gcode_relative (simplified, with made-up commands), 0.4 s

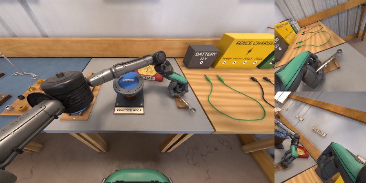R 422 -405 242, 52 40 -75, 60 45 66, 0, tips 21 44 80, 17 47 124, 6 44 74, -10 40 67, -22 39 60. L 486 -208 13, -31 -11 -94, -10 99 -8, 0, tips 17 -40 106, 21 -49 107, 6 -45 62, -10 -42 56, -22 -41 51. Base. Head 0 34. Camera 183 0 373, 68 0 -73, 0 -100 0

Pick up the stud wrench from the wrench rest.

T2 G91 G1 X-6.4 Y-0.9 Z72.5 A-4.7 B5.3 C-3.5 S0.0
T2 M100 (thumb) 0.6 -5.8 -3.3
T2 M100 (index) 1.5 3.7 -3.6
